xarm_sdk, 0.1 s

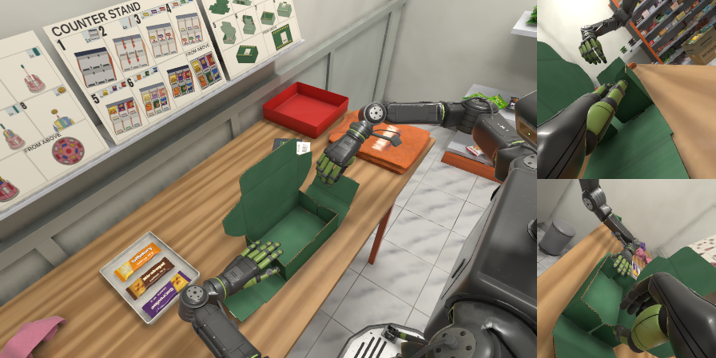R 460 -151 151, 15 29 -94, 6 95 31, 22, tips 15 28 124, 21 66 125, 4 66 125, -12 66 121, -27 69 109. L 487 170 4, -4 -50 -86, 12 85 -50, 29, tips 56 -104 74, 26 -143 97, 4 -153 102, -17 -142 102, -39 -123 85. Base. Camera 154 459 816, 49 -53 -70, -77 -64 -6
right.set_servo_cartesian([460.4, -151.3, 150.9, 162.1, 7.0, 174.3])
right.set_gripper_position(199)
right.move_thumb(15.1, 28.3, 124.0)
right.move_index(20.7, 65.7, 125.2)
right.move_middle(4.0, 65.8, 125.3)
right.move_ring(-12.2, 66.1, 121.3)
right.move_little(-27.2, 68.6, 109.5)
left.set_servo_cartesian([486.7, 169.8, 4.4, -149.7, 1.7, 172.9])
left.set_gripper_position(257)
left.move_thumb(55.5, -104.0, 74.4)
left.move_index(26.1, -142.9, 97.0)
left.move_middle(4.3, -153.3, 102.1)
left.move_ring(-17.3, -141.8, 101.5)
left.move_little(-39.4, -123.0, 85.0)
base.move(0.0, 0.0, 0.0)

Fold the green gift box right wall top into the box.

right.set_servo_cartesian([456.7, -188.3, 163.8, 154.5, 0.8, 175.5])
right.set_gripper_position(208)
right.move_thumb(15.1, 27.6, 124.0)
right.move_index(20.6, 66.2, 125.2)
right.move_middle(3.6, 66.3, 125.3)
right.move_ring(-12.1, 66.6, 121.3)
right.move_little(-27.2, 69.1, 109.5)
left.set_servo_cartesian([485.8, 171.0, -9.0, -152.0, -0.5, 173.4])
left.set_gripper_position(127)
left.move_thumb(55.5, -104.3, 74.6)
left.move_index(26.3, -134.5, 105.6)
left.move_middle(4.6, -153.7, 102.0)
left.move_ring(-17.6, -145.0, 96.8)
left.move_little(-42.2, -116.4, 91.7)
